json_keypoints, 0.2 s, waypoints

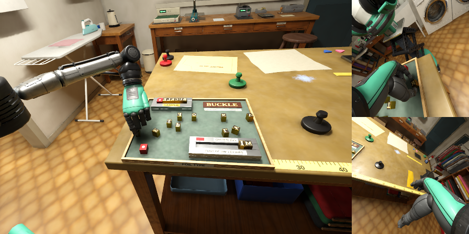R 415 -418 343, 0 0 -100, 100 0 0, 96, tips 15 -12 123, 21 106 124, 4 106 125, -13 107 122, -28 104 102. L 448 354 41, 0 0 -100, 82 57 0, 16, tips 15 -26 124, 15 -69 125, 7 -43 74, -10 -40 66, -21 -39 59. Base. Head 26 31. Camera 149 39 401, 69 38 -62, 43 -90 -7
{"right": {"points": [415.1, -418.4, 463.4, 357.2, -418.4, 343.4, 473.2, -418.3, 343.5], "thumb": [14.9, -12.0, 123.1], "index": [21.1, 105.6, 124.2], "middle": [3.9, 106.3, 125.3], "ring": [-12.5, 106.7, 121.6], "little": [-28.1, 104.4, 102.2]}, "left": {"points": [447.3, 353.7, 161.2, 462.1, 363.9, 41.2, 433.0, 343.7, 41.1], "thumb": [15.3, -25.6, 123.9], "index": [15.4, -68.9, 125.0], "middle": [6.5, -43.3, 74.4], "ring": [-9.8, -40.0, 66.2], "little": [-21.1, -39.5, 59.4]}, "base": [0.0, 0.0, 0.000], "head": [0.452, 0.536]}

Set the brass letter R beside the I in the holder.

{"right": {"points": [415.2, -418.7, 462.4, 357.2, -418.7, 342.4, 473.2, -418.7, 342.4]}, "left": {"points": [447.5, 353.8, 154.8, 462.1, 363.7, 34.8, 433.4, 343.8, 34.8], "thumb": [15.4, -26.1, 124.0], "index": [15.3, -68.2, 125.0], "middle": [6.5, -43.4, 74.6], "ring": [-9.8, -40.0, 66.0], "little": [-20.9, -39.5, 59.5]}, "base": [0.0, -0.4, -0.001]}
